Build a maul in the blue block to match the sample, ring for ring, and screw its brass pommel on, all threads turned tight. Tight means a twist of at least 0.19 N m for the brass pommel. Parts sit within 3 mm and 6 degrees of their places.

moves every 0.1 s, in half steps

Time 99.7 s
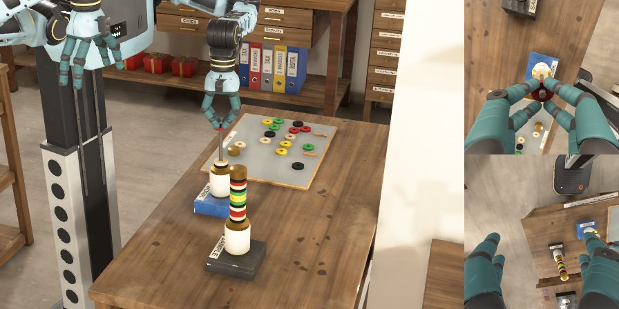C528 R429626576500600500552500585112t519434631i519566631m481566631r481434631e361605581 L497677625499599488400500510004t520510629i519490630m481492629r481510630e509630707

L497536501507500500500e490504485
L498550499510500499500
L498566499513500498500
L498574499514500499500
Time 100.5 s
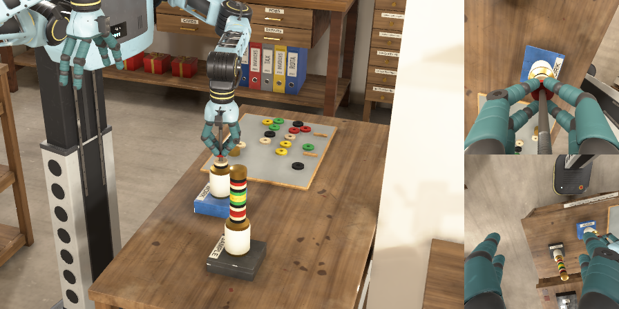C528 R430626576500600500552500585112t519434631i519566631m481566631r481434631e361605581 L497696624499600500400499510004t520510629i519490630m481492629r481510630e503635701

hold
hold
hold
L498498503500502500500t499492496i500518491m500515492r500481490
L498496503500504500500t499500499i500507496m500504497r500492496
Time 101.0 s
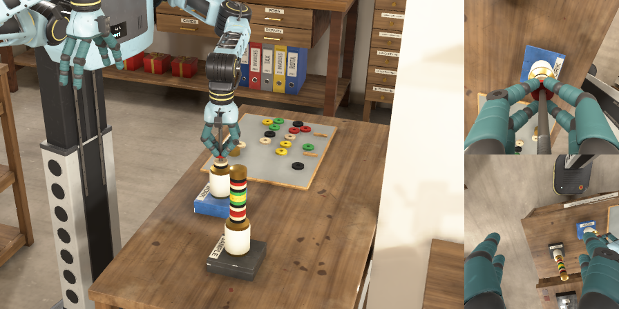C528 R430626576500600500552500585112t519434631i519566631m481566631r481434631e361605581 L497696624500600500400500510004t521510629i519490630m481492629r481510630e503636701

L498496503500506500500t498508502i500494500m500491501r500506500
L499496502498506499500t498511502i500489501m500487502r500511501
L499498502498506499500t498511503i500488502m500485503r500512502
L500494504500506500500t500505501i500492501m500491502r500508501
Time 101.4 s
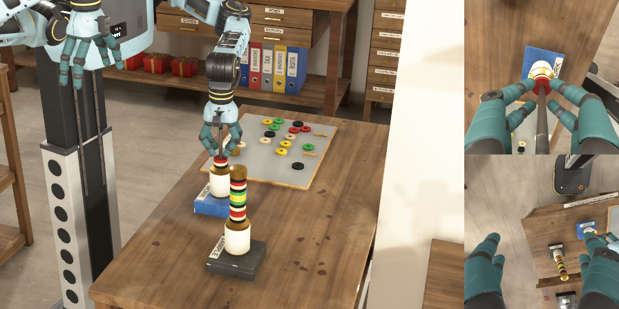C528 R429626576500600500552500585112t519434631i519566631m481566631r481434631e361605581 L496696624500600500401500513022t519520631i519482630m481482630r481518631e503635701

L500478507i500497501m500497501r500503501
L501460514
L503458548
L508468586e550490577
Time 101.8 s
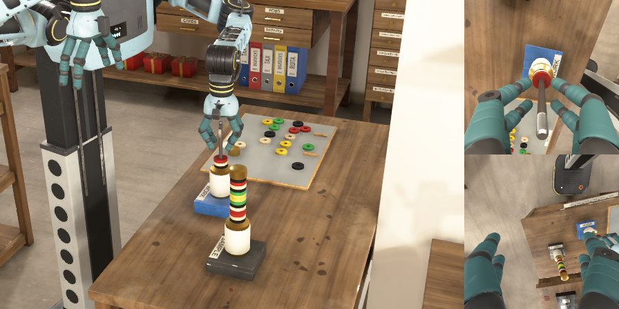C528 R429626576500600500552500585112t519434631i519566631m481566631r481434631e361605581 L497690627500600500401500515026t519521631i519479631m481479631r481522632e505634703

L517486616e557498602
L524500627500498500500e551502612
L536514627502494501500e540508615
L549522620502490501500e529508614
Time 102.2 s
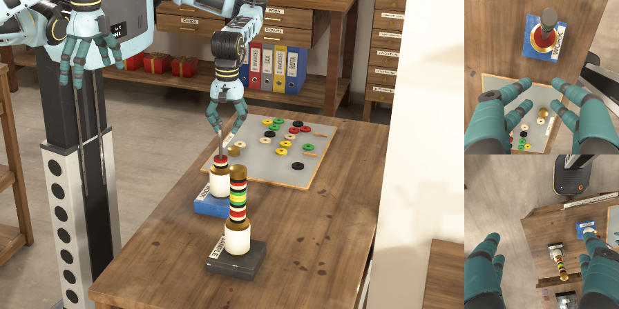C528 R430626576500600500552500586112t519434631i519566631m481566631r481434631e361605581 L501689647501600499401501514026t519521631i519479631m481479631r481521632e515634723

L560530613503488502500e519506608
L567536608503486502500
L571540605502486501500
L571538605502486501500
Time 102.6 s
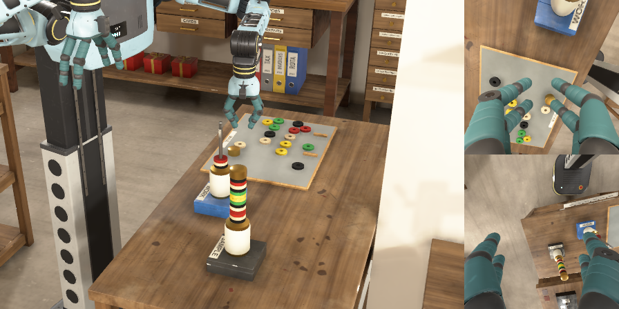C528 R429626576500600500552499585112t519434631i519566631m481566631r481434631e361605581 L513695666500600500400500506026t519521631i519479631m481479631r481521632e518635742

L571538605500486500500
L571538605500488500500
L571538605500488500500
L572536604503486499500e482492571
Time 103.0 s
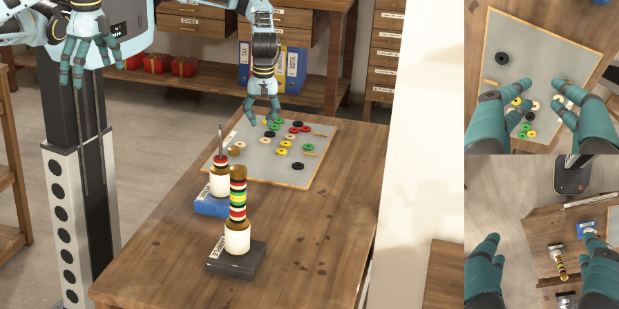C528 R430626576500600500552500585112t519434631i519566631m481566631r481434631e361605581 L526702684500600499400500499026t519521631i519479631m481479631r481521632e516636759

L572536604503486499500e481490565
L570536603501486498500e479490560
L570538603500486500500e478494554
L569538604500486500500e479496545
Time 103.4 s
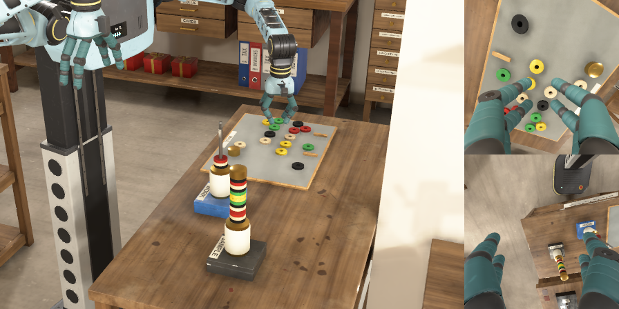C528 R430626576500600500552500585112t519434631i519566631m481566631r481434631e361605581 L539709702500600500401499490026t519521631i519479631m481479631r481521632e512634771

L569538604501486498500e481496537
L570536603501488498500
L568536602501488498500
L569538600501488498500
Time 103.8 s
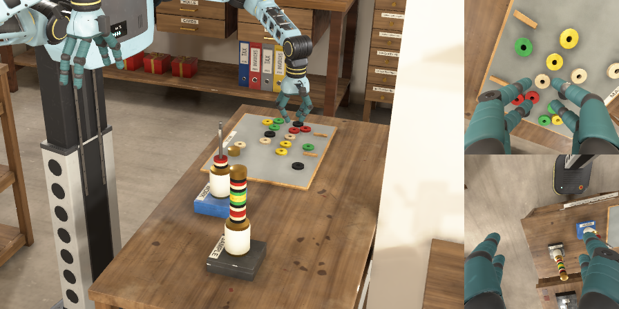C528 R430626576500600500552500586112t519434631i519566631m481566631r481434631e361605581 L552716719499600500402499482026t519521631i519479631m481479631r481521632e509634777

L561546590501488498500
L554552579501490498500
L535556555501492498500
L519550532
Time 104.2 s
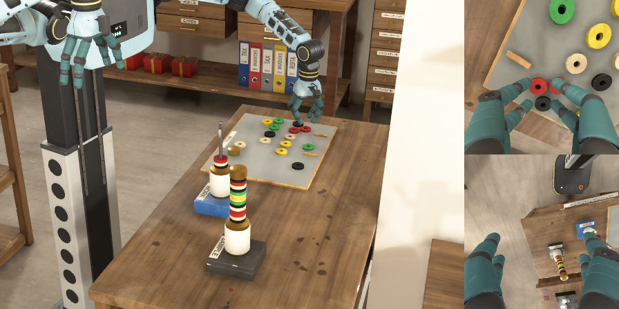C528 R430626577500600500552500585112t519434631i519566631m481566631r481434631e361605581 L562725734499600500403499476026t519521631i519479631m481479631r481521632e509636776

L505534512
hold
hold
hold
